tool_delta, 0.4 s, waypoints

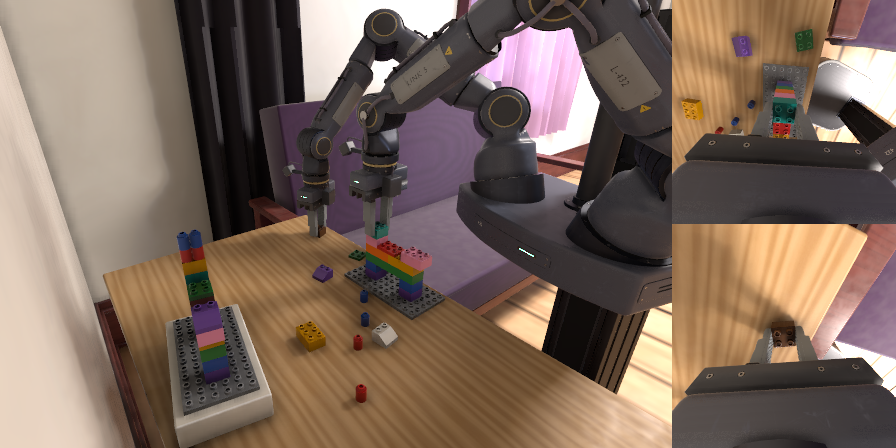R -53 437 921, 0 100 0, 49 0 87, 31. L 78 334 709, 0 100 0, 79 0 62, 31. Base. Camera 455, -1 42 91, 100 1 0

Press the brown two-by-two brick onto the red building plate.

R500500500500500500469 L500500506500500500510 B500500500
